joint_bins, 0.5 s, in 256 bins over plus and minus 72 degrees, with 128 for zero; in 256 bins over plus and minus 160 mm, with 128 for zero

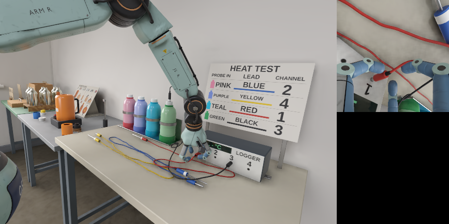R joints 12 53 84 35 26 -163, 612 -85 27, 28 17 -94, -51 86 0, 34, tips 0 -25 132, 21 13 133, -22 13 132. Torso joints 282. Base. Camera 97 -516 345, 63 75 -20, 77 -64 6

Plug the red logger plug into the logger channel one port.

128 128 128 126 128 129 17 128 135 128 123 125 128 134 124 128 128 128 128 128
